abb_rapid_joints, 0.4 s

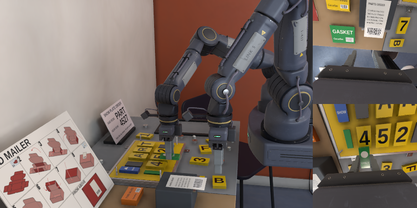R joints -27 77 25 68 -48 61 -111, 452 167 871, -1 -1 -100, -1 -100 1, 29. L joints 22 6 -19 128 -23 35 -23, 262 401 957, 0 0 -100, -1 -100 0, 51. Torso joints 574. Base. Camera 202 1341 1413, 23 -93 -28, -97 -23 -4
T_ROB_R: MoveAbsJ [-26.7,77.2,25.3,67.9,-47.9,61.4,-111.0], vmax, fine, tool0;
T_ROB_R: g_MoveTo 29.0;
T_ROB_L: MoveAbsJ [21.6,6.4,-19.3,127.7,-23.2,35.1,-23.0], vmax, fine, tool0;
T_ROB_L: g_MoveTo 51.0;
Set_torso [574.4];
Set_base [0.0,0.0,0.0];

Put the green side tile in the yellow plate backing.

T_ROB_R: MoveAbsJ [-31.3,90.2,26.3,41.2,-46.2,70.2,-120.9], vmax, fine, tool0;
T_ROB_R: g_MoveTo 0.0;
T_ROB_L: MoveAbsJ [21.5,6.4,-19.3,127.7,-23.2,35.1,-23.0], vmax, fine, tool0;
Set_base [0.2,-0.1,0.0];
